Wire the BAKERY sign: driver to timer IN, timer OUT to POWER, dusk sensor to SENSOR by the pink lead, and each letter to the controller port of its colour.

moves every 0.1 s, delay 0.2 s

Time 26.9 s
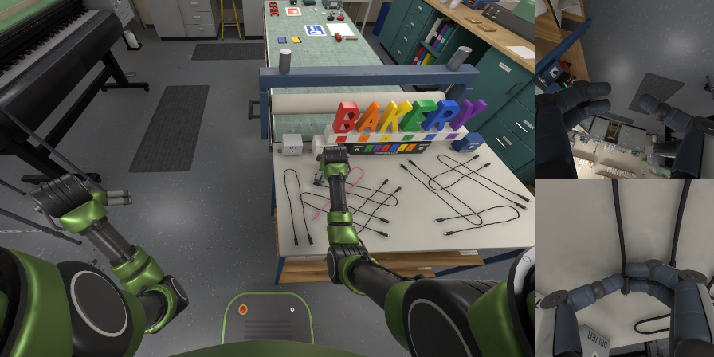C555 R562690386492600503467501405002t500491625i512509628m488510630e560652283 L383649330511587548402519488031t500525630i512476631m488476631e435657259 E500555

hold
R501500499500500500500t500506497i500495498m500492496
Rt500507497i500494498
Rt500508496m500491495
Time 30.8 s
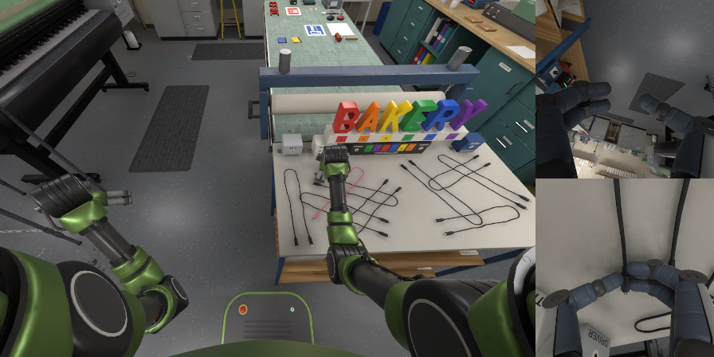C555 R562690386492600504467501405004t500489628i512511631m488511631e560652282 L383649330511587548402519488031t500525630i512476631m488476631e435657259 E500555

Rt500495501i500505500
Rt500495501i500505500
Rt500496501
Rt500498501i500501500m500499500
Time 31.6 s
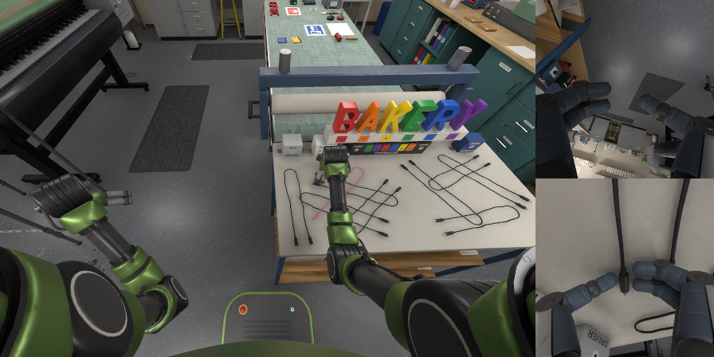C555 R562690386492600504467501405015t500484629i512516630m488515631e560652282 L383649330511587548402519488031t500525630i512476631m488476631e435657259 E500555

Rt500500501i500495500m500499500
Ri500495500
Rt500505497i500497498m500496497
Rt500513491i500491494m500488493
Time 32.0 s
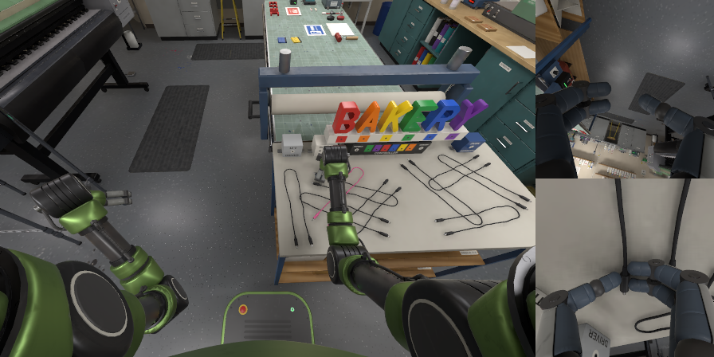C555 R562690386492600504467501405007t500487629i512511631m488511631e560652282 L383649330511587548402519488031t500525630i512476631m488476631e435657259 E500555

Rt500521484i500485490m500482489
Rt500520484i500484490m500482489
Ri500484490
Rt500516489i500485491m500483490
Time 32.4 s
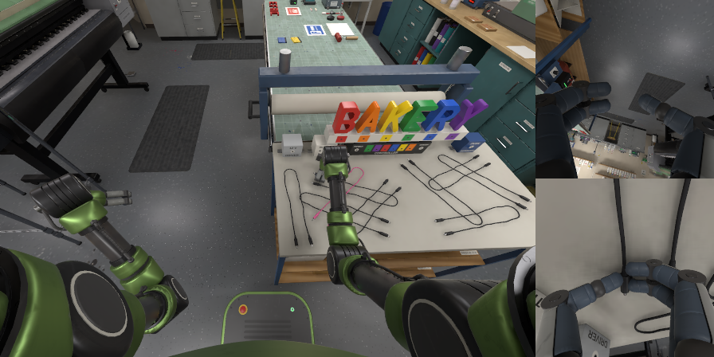C555 R562690386492600503467501405003t500490627i512509630m488510630e560652282 L383649330511587548402519488031t500525630i512476631m488476631e435657259 E500555

Rm500483489
Rt500516488i500485490m500482489
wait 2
R501499499
R501499498t500510493i500490493m500488492
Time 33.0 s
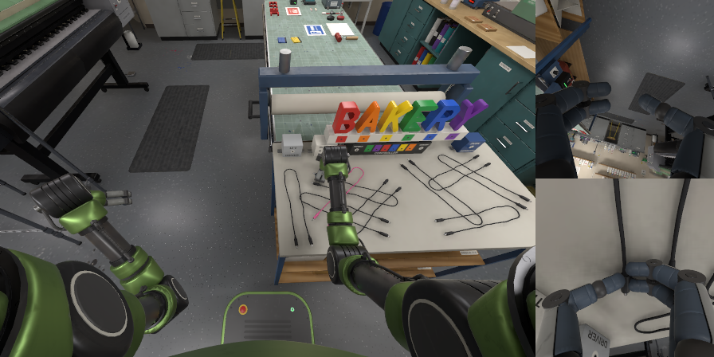C555 R562690386492600503467501405001t500492626i512510630m488510631e560652282 L383649330511587548402519488031t500525630i512476631m488476631e435657259 E500555

Rt500499500i500501498m500499497
R501498499t500493504i500505501m500504500
R500491500t500483504i500515501m500514500
R500483500t500481503i500516501m500516500
R500477501t500488501i500510500m500511500
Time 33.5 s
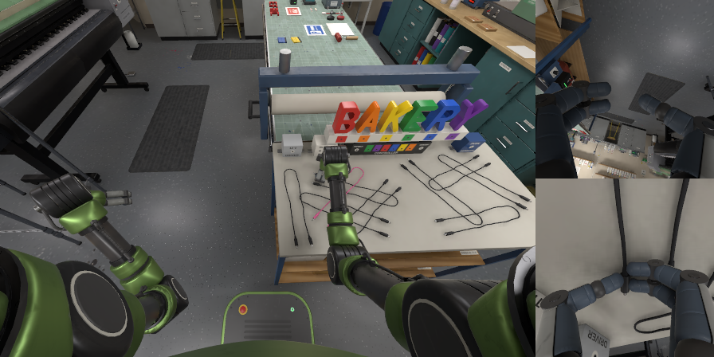C555 R562690385492600503467501405005t500489627i512511629m488511630e560652282 L383649330511587548402519488031t500525630i512476631m488476631e435657259 E500555

R501476501t500497500m500504500
R501482501
R501489500t500502500i500499500m500499500
hold
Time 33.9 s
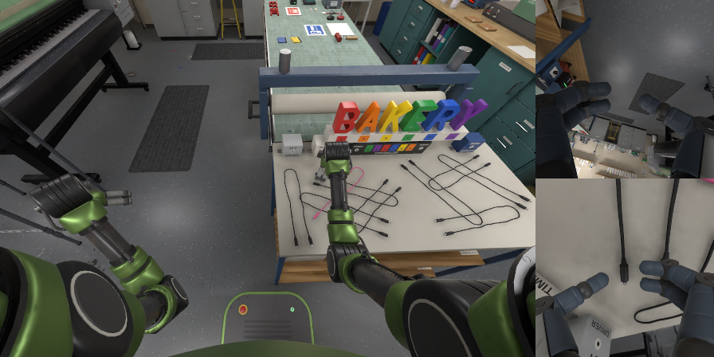C555 R562684386492600504467501405035t500473630i512525630m488525630e560651283 L383649330511587548402519488031t500525630i512476631m488476631e435657259 E500555

hold
hold
hold
hold
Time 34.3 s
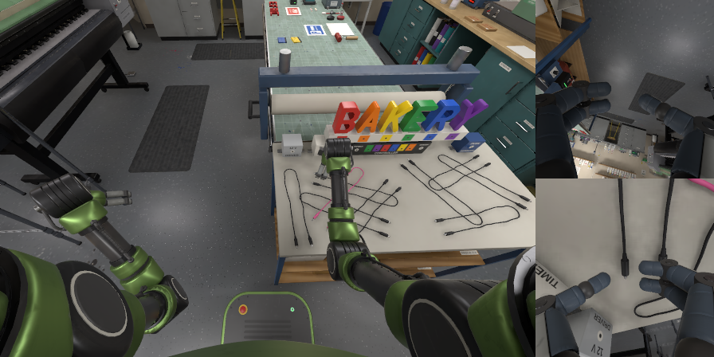C555 R562682386492600503467501405032t500475630i512524630m488524630e560651284 L383649330511587548402519488031t500525630i512476631m488476631e435657259 E500555

hold
R500500499
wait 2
R500510498499503500500t500505500i500495500m500495500
R500519498499506501500
R500523498499506501500t500505500
R500520499t500502499i500499500m500499500
R500514499t500505498i500497499m500497499
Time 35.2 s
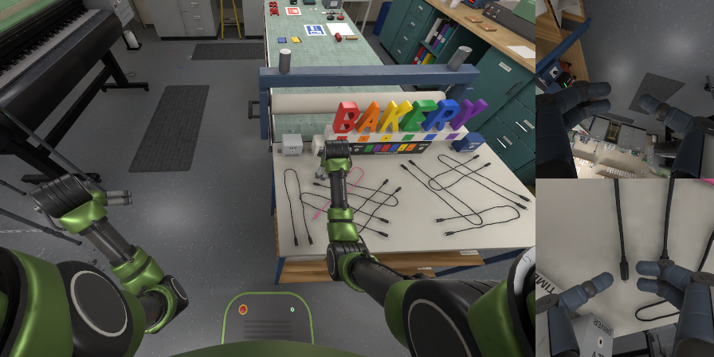C555 R562685386492600503464500407024t500479630i512520630m488520630e560651284 L383649330511587548402519488031t500525630i512476631m488476631e435657259 E500555

R500510498t500502499i500499500m500499500
R500508497t500505498i500496499m500496499
R500506497t500498501i500500501m500500501
Rt500498502m500500501
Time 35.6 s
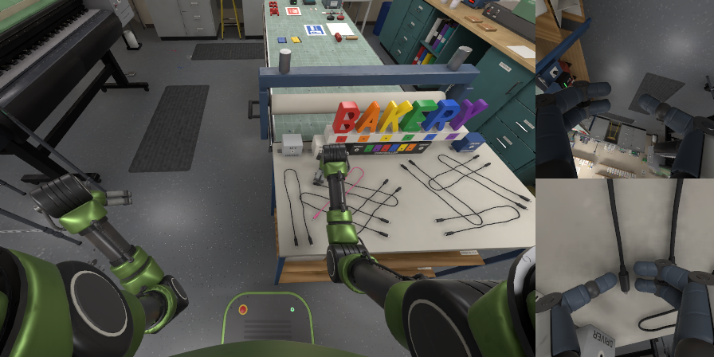C555 R562690386492600503462499408019t500482628i512518630m488518630e559652283 L383649329511587548402519488031t500525630i512476631m488476631e435657259 E500555

Rt500496503
Rt500496503i500502502
Ri500503502
Rt500495504
hold
Rt500494504i500504503
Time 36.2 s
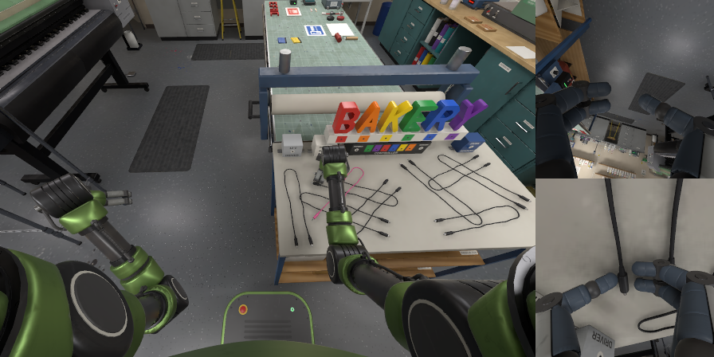C555 R562690386492600503462500408017t500483628i512517630m488518631e560652283 L383649330511587548402519488031t500525630i512476631m488476631e435657259 E500555

Rt500494504
Rt500493505
R501507498
R501508498t500500503i500498502m500496500
Rt500503502i500496501m500495500
Rt500504501i500495500m500495500
Rt500504501i500495500m500495500
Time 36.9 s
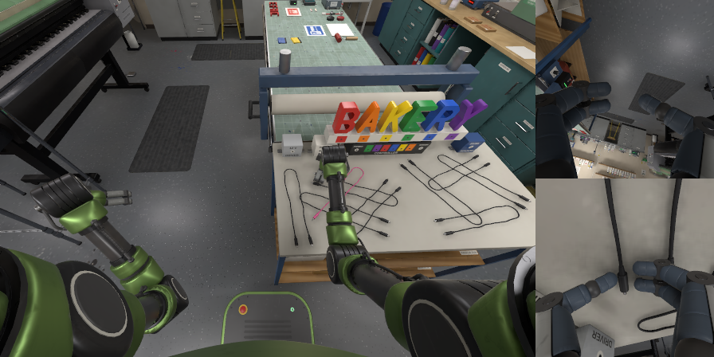C555 R562690386492600504462500408018t500483629i512517630m488518631e560652283 L383649330511587548402519488031t500525630i512476631m488476631e435657260 E500555

Rt500504501i500495500m500495500
Rt500504501m500497500
Rt500499501i500501500m500499499
Rt500507496i500494497m500492495
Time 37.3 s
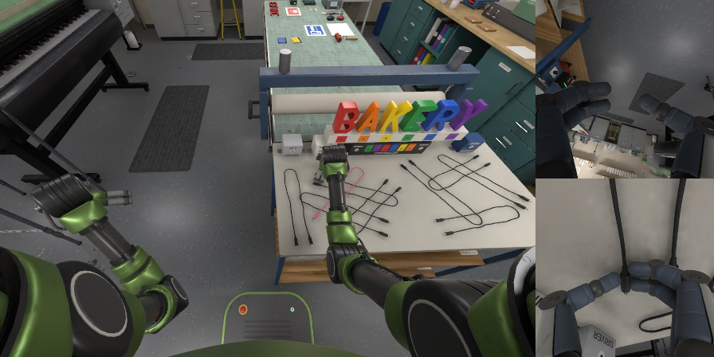C555 R562690386492600504462501408007t500488628i512511630m488512631e560652283 L383649330511587548402519488031t500525630i512476631m488476631e435657259 E500555

Rt500515489i500488493m500486491
Rt500520484i500483490m500481488
Rt500519486i500484492m500482489
hold
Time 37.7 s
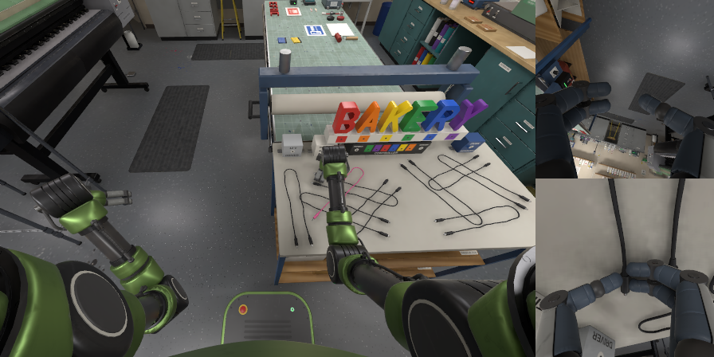C555 R562690386492600504462500408004t500489626i512510628m488511630e560652283 L383649330511587548402519488031t500525630i512476631m488476631e435657259 E500555

Rt500517489
Rt500516490i500485493m500483490
Rt500514492i500487494m500485491
Rt500512493i500489495m500486492
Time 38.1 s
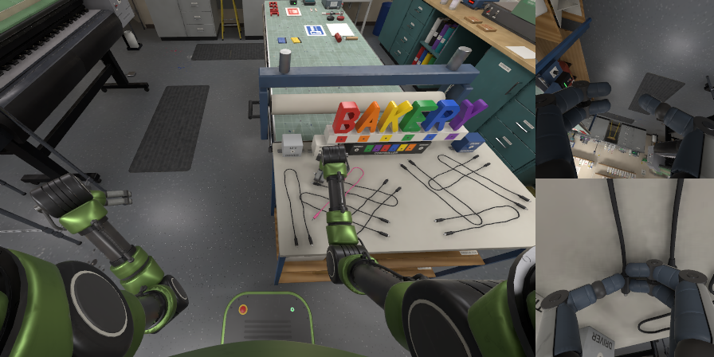C555 R562690386492600503462500408002t500491625i512509628m488511630e560652283 L383649330511587548402519488031t500525630i512476631m488476631e435657259 E500555

Rt500510495i500491496m500488493
Rt500508497i500493498m500490495
Rt500506499i500494499m500492496
hold
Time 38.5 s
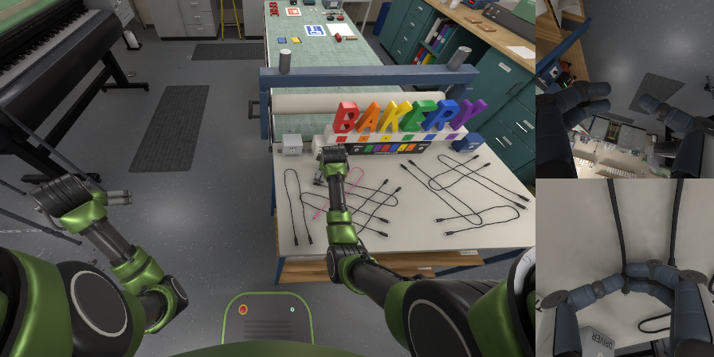C555 R562690386492600503462500408002t500491625i512509628m488511630e560652283 L383649330511587548402519488031t500525630i512476631m488476631e435657259 E500555

hold
R501500499500500500500
Rt500508496i500494498
hold
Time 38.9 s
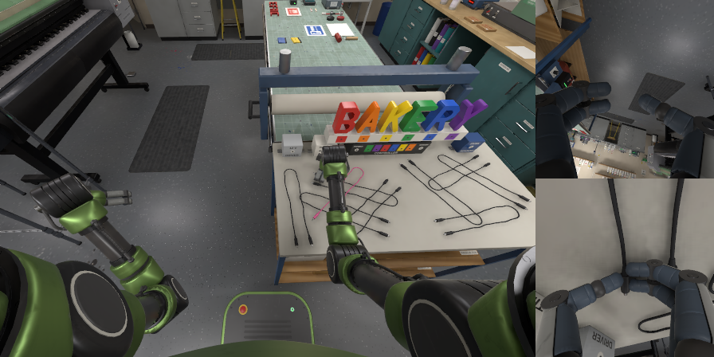C555 R562690386492600503462500408004t500490627i512510629m488511631e560652283 L383649330511587548402519488031t500525630i512476631m488476631e435657259 E500555

Rt500509495i500492496m500490495
R501499499
Rt500510494m500489494
Ri500491496
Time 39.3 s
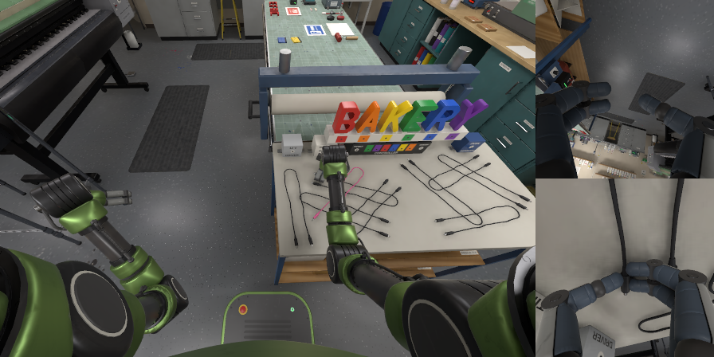C555 R562690386492600503462500408003t500490627i512510629m488511631e560652283 L383649330511587548402519488031t500525630i512476631m488476631e435657259 E500555

hold
Rt500511493i500490495m500488493
R500500499t500510494i500492495m500490494
Rt500503498i500498498m500496497
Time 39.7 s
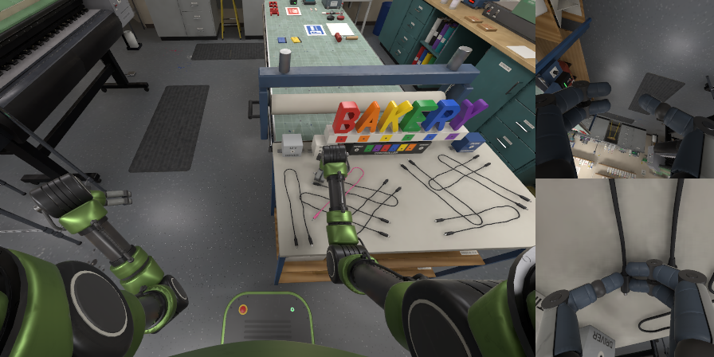C555 R562690386492600503462500408003t500490627i512510630m488511631e560652283 L383649330511587548402519488031t500525630i512476631m488476631e435657259 E500555

Rt500496501i500504500m500503499
Rt500493503i500506501m500505500
Rt500493503i500506501m500505500
Rt500494502
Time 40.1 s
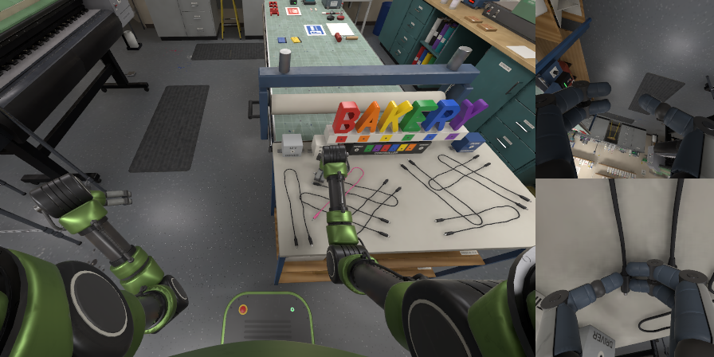C555 R562690386492600503462500408005t500489627i512511630m488512631e560652283 L383649330511587548402519488031t500525630i512476631m488476631e435657259 E500555

Rt500495502
Rt500496502
Rt500503501i500495500m500495500
Rt500504501
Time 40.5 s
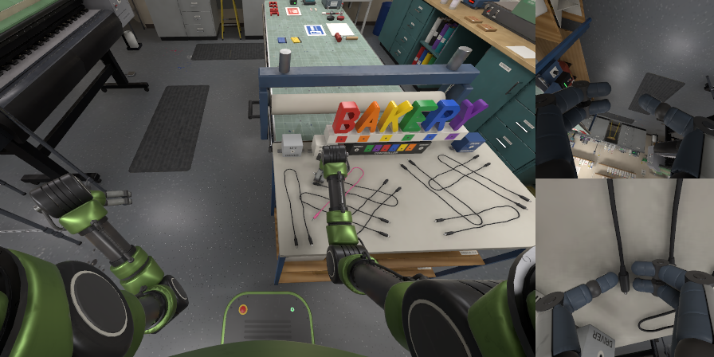C555 R562690386492600503462500408016t500483629i512516631m488516631e560652283 L383649330511587548402519488031t500525630i512476631m488476631e435657259 E500555

Rt500505500i500495500m500495500
Rt500505500i500495500m500495500
Rt500503500i500495500m500497500
Rt500500501i500499500m500499499
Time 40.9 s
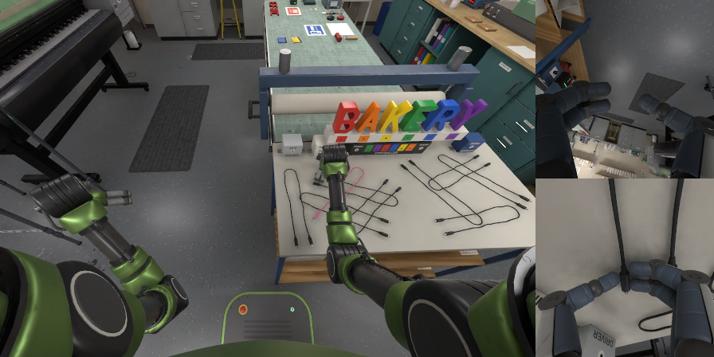C555 R562690386492600504462500408009t500486629i512512631m488512631e559652283 L383649330511587548402519488031t500525630i512476631m488476631e435657259 E500555

Rt500509495i500493496m500492496
Rt500517487i500487491m500486491
Rt500522482i500482488m500481488
hold
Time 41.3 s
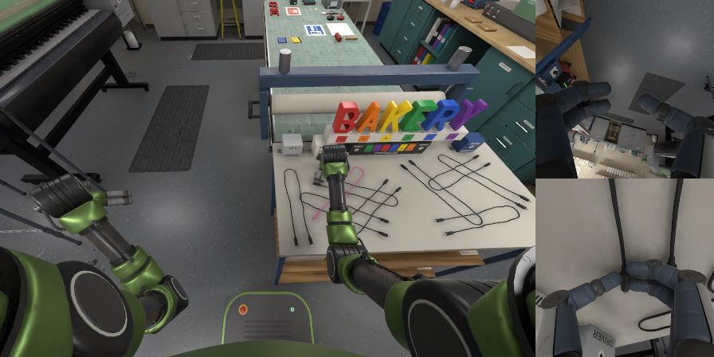C555 R562690386492600503462500407005t500488629i512510631m488511631e560652283 L383649330511587548402519488031t500525630i512476631m488476631e435657259 E500555

Rt500517487i500484490m500482489
Rt500516488m500483489
hold
hold
Rt500514491i500487492m500485491
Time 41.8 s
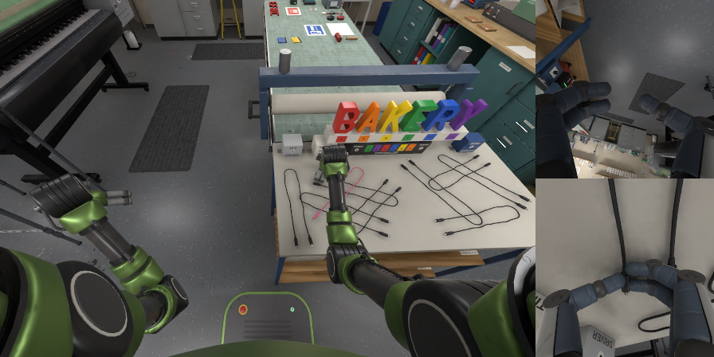C555 R562690386492600503462500408001t500492626i512509630m488511631e560652283 L383649330511587548402519488031t500525630i512476631m488476631e435657259 E500555

Rt500511493i500488493m500487492
Rt500509495i500490495m500489494
Rt500507497i500492496m500491495
Rt500505498i500494497m500493496
Rt500503500i500496498m500495497
Rt500501501i500497499m500496498
Rt500500501i500498499m500497498
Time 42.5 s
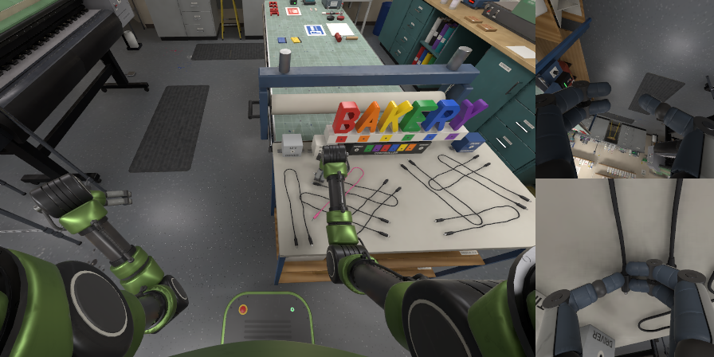C555 R562690386492600503462500408003t500491627i512510631m488511631e560652283 L383649330511587548402519488031t500525630i512476631m488476631e435657259 E500555

R500502497t500497501i500502499m500501499
Rt500494501i500506500m500505500
Rt500493501i500507500m500506500
R500497498t500491501i500508500m500508500
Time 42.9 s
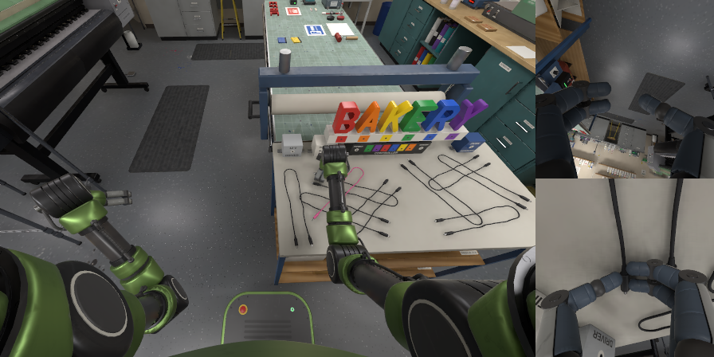C555 R562690386492600503462500408006t500488629i512511630m488511631e560652283 L383649330511587548402519488031t500525630i512476631m488476631e435657259 E500555

R500488499t500486501i500512500m500510500
R500481501t500486501
R501475502t500494500i500505500m500505500
R501478501t500501500
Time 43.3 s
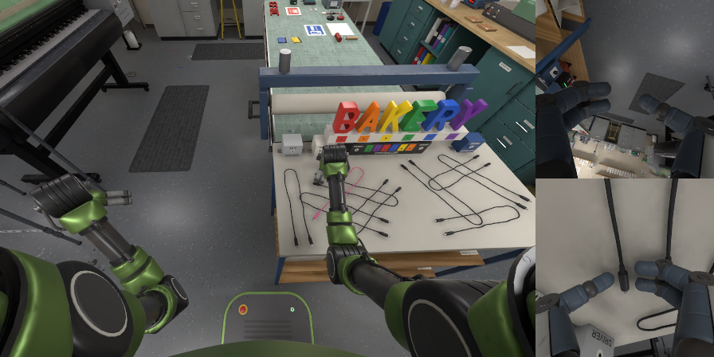C555 R562688385492600503462500408027t500477630i512521630m488521631e559652282 L383649330511587548402519488031t500525630i512476631m488476631e435657259 E500555

R501485500t500503500
hold
hold
hold
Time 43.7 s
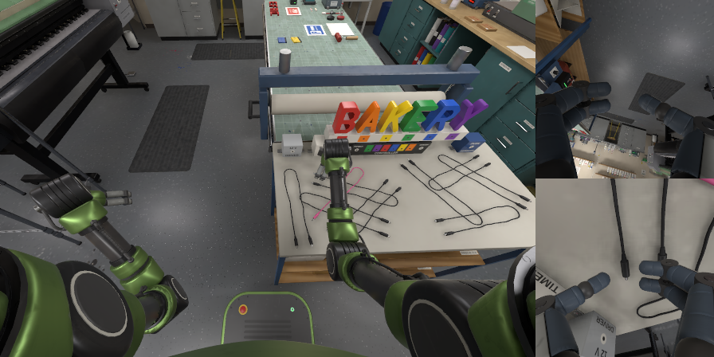C555 R562683386492600503462500408033t500474630i512524630m488524631e559651284 L383649330511587548402519488031t500525630i512476631m488476631e435657259 E500555

hold
R500509499t500504500i500496500m500495500
R500518498500499500500t500505500i500495500
R500522498t500505500m500495500
R501518498t500501499i500499500m500499499
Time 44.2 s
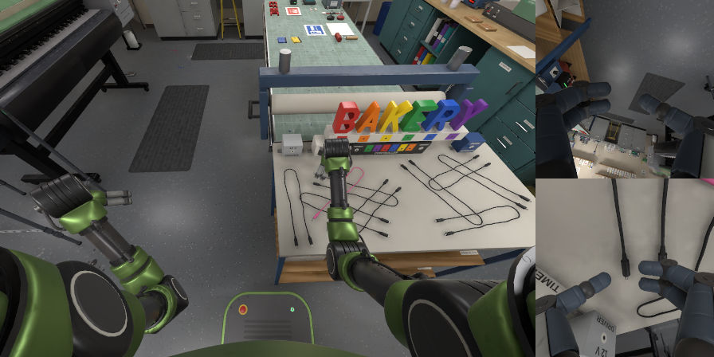C555 R562683386492600503462500408029t500476630i512523630m488522631e559651284 L383649330511587548402519488031t500525630i512476631m488476631e435657259 E500555

R501513499t500505498i500497499m500496499
R501510498t500502499i500499500m500498499
R500508498t500506498i500496499m500496499
R500506497t500499501i500501501m500500501
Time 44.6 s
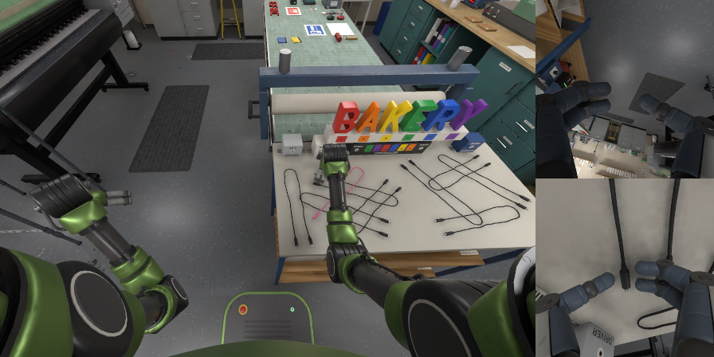C555 R562689385492600503463500407021t500481628i512519630m488518630e559652283 L383649330511587548402519488031t500525630i512476631m488476631e435657259 E500555

R500504498i500500501m500501501
hold
Rt500496503
Ri500501502
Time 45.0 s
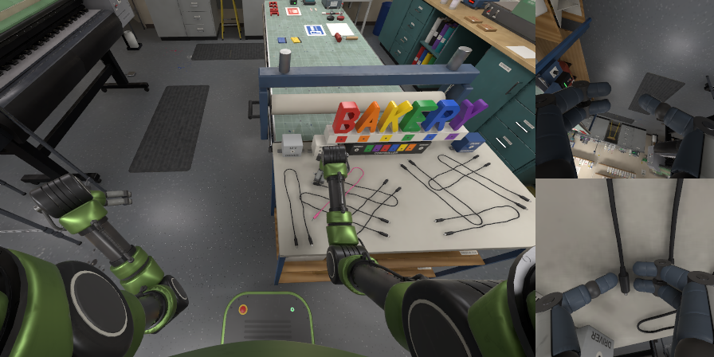C555 R562690385492600503463500407017t500483628i512517629m488517631e560652283 L383649330511587548402519488031t500525630i512476631m488476631e435657259 E500555

Rt500496503
Rt500495503i500502502
Rt500495504i500502502
hold
Rt500494504
R500506498i500503502
R500508498t500493504
hold
Rt500492505i500503503
Ri500504503
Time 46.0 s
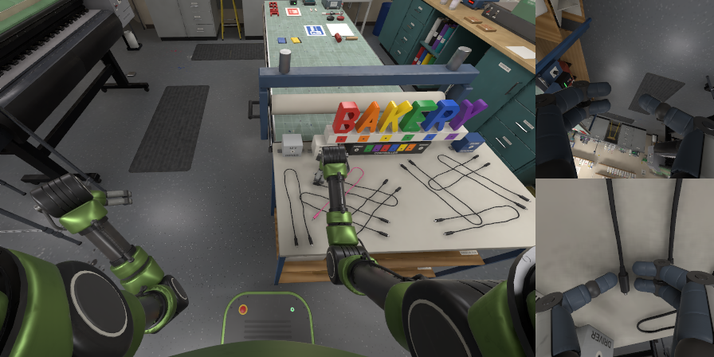C555 R562690386492600504463501407017t500483628i512517630m488518631e560652283 L383649330511587548402519488031t500525630i512476631m488476631e435657260 E500555

Rt500492505
Rt500491505
hold
Ri500505503
Rt500490505
Rt500499504i500498502m500496500
Rt500503502i500496501m500495500
Rt500504501m500495500
R500509497t500504500i500495500m500495500
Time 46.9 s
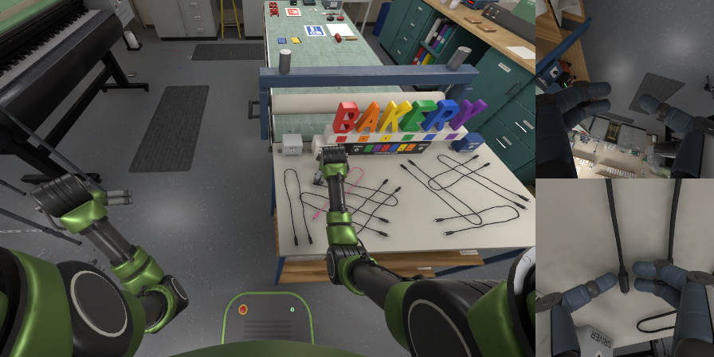C555 R562690386493600504463501407018t500483629i512517630m488517631e560652283 L383649330511587548402519488031t500525630i512476631m488476631e435657260 E500555

Rt500504501i500495500m500495500
Rt500503501m500498500
Rt500498502i500496501m500500499
Rt500503499i500498499m500495498
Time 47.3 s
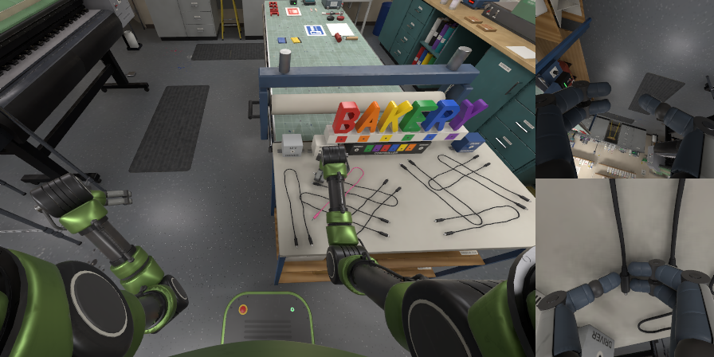C555 R562690386493600504463501407007t500487628i512511630m488512631e560652283 L383649330511587548402519488031t500525630i512476631m488476631e435657259 E500555

Rt500511493i500492496m500488494
Rt500519486i500486491m500483489
Rt500520485i500485491m500482488
Rt500518487m500483489
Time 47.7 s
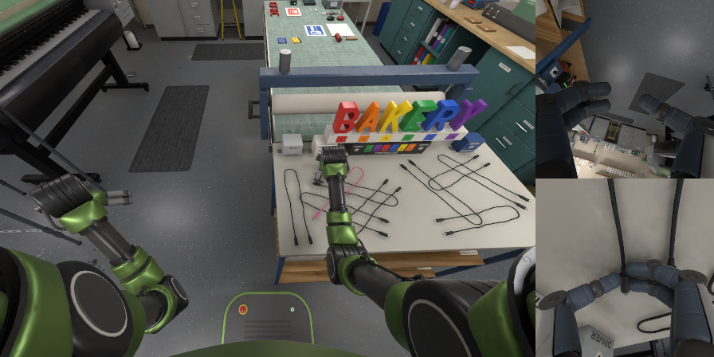C555 R562690386492600504463501407005t500488627i512509629m488511630e560652283 L383649330511587548402519488031t500525630i512476631m488476631e435657260 E500555

Ri500486493m500483490
Rt500514491i500488494m500485491
Rt500512494i500490496m500487493
Rt500510495i500491497m500489494
Rt500508497i500493498m500490495
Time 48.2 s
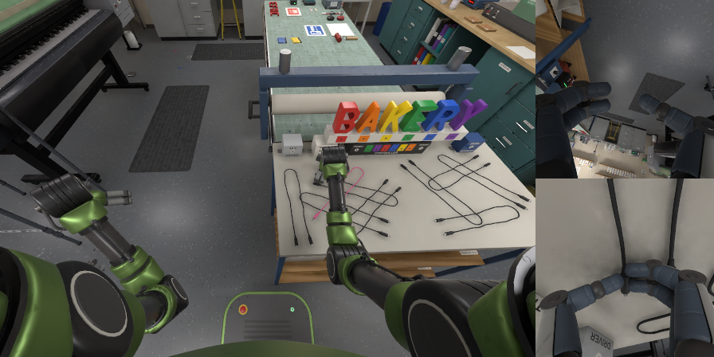C555 R562690386492600503463500407002t500490625i512509628m488510630e560652283 L383649330511587548402519488031t500525630i512476631m488476631e435657259 E500555

Rt500506498i500495499m500492496
hold
Rt500508496i500494498m500491495
hold
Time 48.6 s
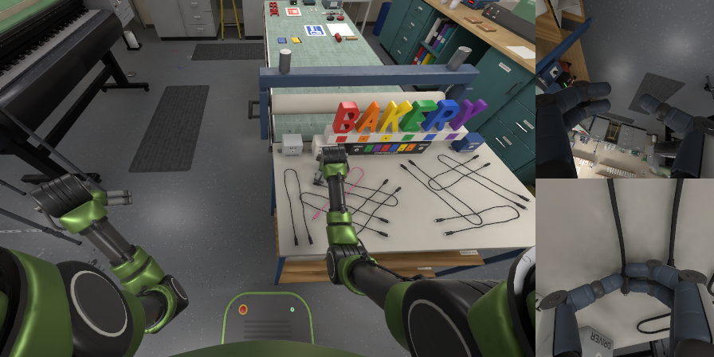C555 R562690386492600503463500407003t500489626i512509628m488510630e560652283 L383649330511587548402519488031t500525630i512476631m488476631e435657260 E500555

hold
R501503498t500510495i500493497m500490495
R501499498
R501494498
R501488498500501500500t500511494i500492496m500489494
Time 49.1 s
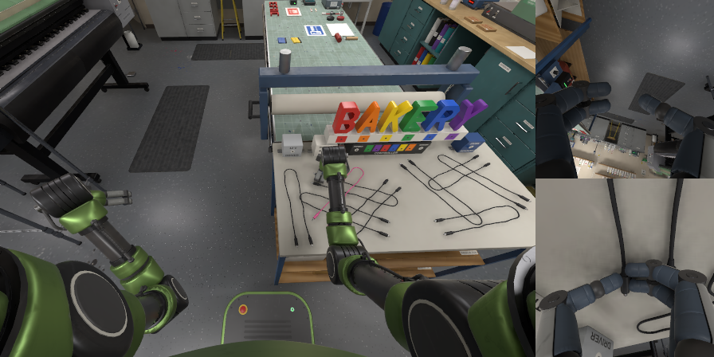C555 R562690386492600503463500407003t500489626i512509628m488510630e560652283 L383649330511587548402519488031t500525630i512476631m488476631e435657259 E500555

R501483499500505500500t500508496i500493497m500491495
R501479501499512500500t500506498i500495498m500492496
R502480504498522501500t500503499i500497499m500494497
R504483507497531501500t500501500i500498499m500496498
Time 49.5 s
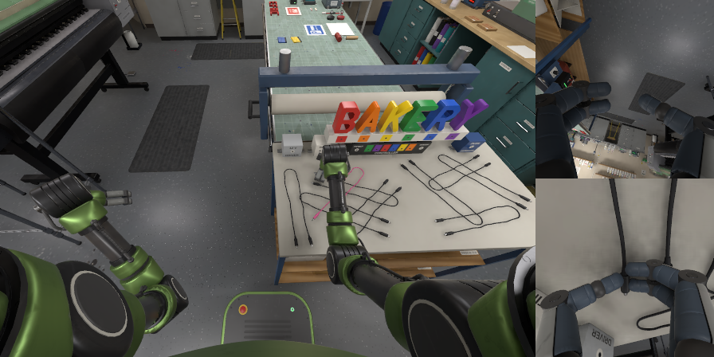C555 R562688385492600503462500408003t500490626i512509629m488511631e559652282 L383649329511587548402519488031t500525630i512476631m488476631e435657259 E500555

R505486510496537501500
R506489511496541500500
R506491512496542500500
R506493513496542500500i500499499
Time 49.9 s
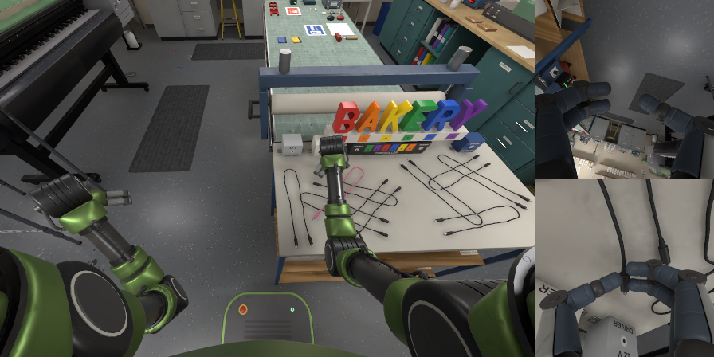C555 R563682387492600503437497422005t500488628i512510630m488510631e558649288 L383649330511587548402519488031t500525630i512476631m488476631e435657259 E500555

R506495515496541500500
R505497516496540500500
R504500515496534500500
R503503513497526500500t500501500i500498500
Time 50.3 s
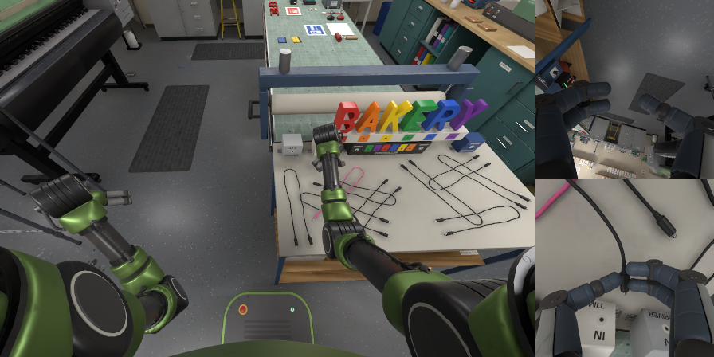C555 R564680391492600502409494458005t500488628i512510630m488510631e557643298 L383649329511587548402519488031t500525630i512476631m488476631e435657259 E500555

R503503509498516500500t500501500i500498500m500499500
R502502504t500502503i500497502m500497502
Ri500497501
Rt500503502i500497501
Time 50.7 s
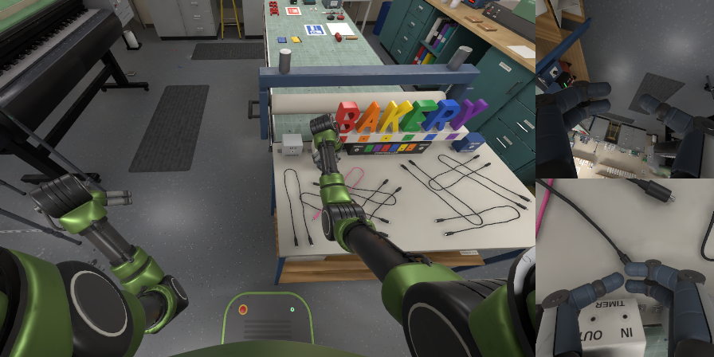C555 R565681395493600500401493489000t500491627i512508629m488507629e556636307 L383649329511587548402519488031t500525630i512476631m488476631e435657259 E500555

Rt500504497i500496498m500497498
Rt500511492i500491495m500491494
R501499498501495500500t500506494i500496496m500495496
R501498496502488499500t500493500i500508500m500508500
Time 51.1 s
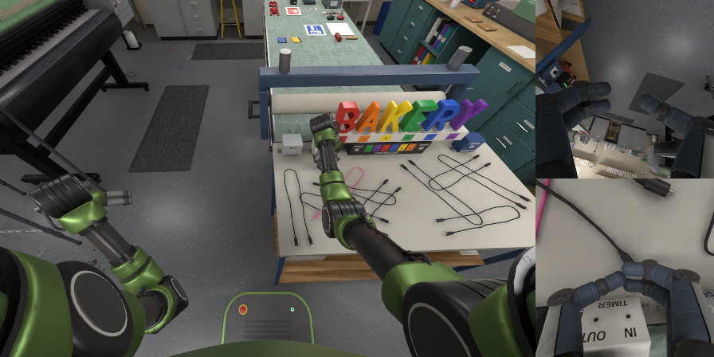C555 R565681396493600500401493492000t500493629i512505630m488504631e556635308 L383649329511587548402519488031t500525630i512476631m488476631e435657259 E500555

R501499493504478499500t500482503i500519502m500516501
R501500490505469498500t500480503i500520502m500516501
R501501489506464498500m500516502
R502502488506461498500m500510501
